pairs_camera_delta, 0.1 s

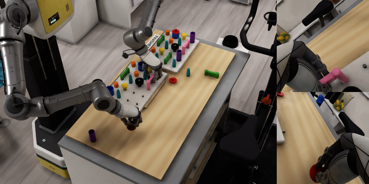R -32 144 1631, 4 69 72, 99 -14 7, 5, tips 16 38 134, 26 60 136, 7 60 135, -11 47 60. L 69 -68 1832, 4 69 73, -86 -35 37, 12, tips 16 -32 134, 24 -61 135, 6 -60 135, -11 -47 60. Base. Camera 2190, -5 -69 -72

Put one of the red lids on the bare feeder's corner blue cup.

R: position x=-19 y=-45 z=+11 rotation rx=+0.2 ry=-2.0 rz=-2.1 grip=-5 thumb thumb_x=+0 thumb_y=+14 thumb_z=-4 index index_x=-2 index_y=-7 index_z=-2 middle middle_x=+0 middle_y=-5 middle_z=-2 ring ring_x=+0 ring_y=+0 ring_z=+0 | L: position x=+9 y=-17 z=-13 rotation rx=+0.0 ry=-0.7 rz=-1.1 grip=+4 thumb thumb_x=-1 thumb_y=+2 thumb_z=-1 index index_x=+0 index_y=-5 index_z=+0 middle middle_x=+0 middle_y=-6 middle_z=+0 ring ring_x=+0 ring_y=+0 ring_z=+1 | base forward=+0 left=+0 turn_left=+0.0
